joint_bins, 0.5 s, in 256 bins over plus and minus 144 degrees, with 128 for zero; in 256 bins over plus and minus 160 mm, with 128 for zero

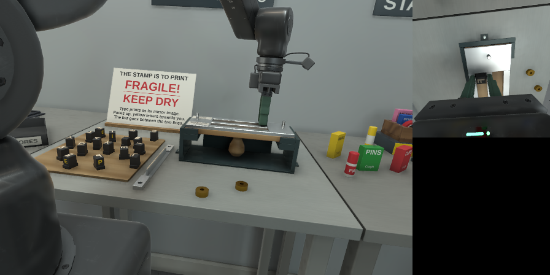R joints 24 51 69 0 60 69, 572 -297 104, 0 0 -100, -100 4 0, 27. Torso joints 468. Base. Camera -85 -207 251, 95 8 -31, 10 -99 6

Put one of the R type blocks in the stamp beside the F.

128 126 128 128 130 127 63 128 128 128 128
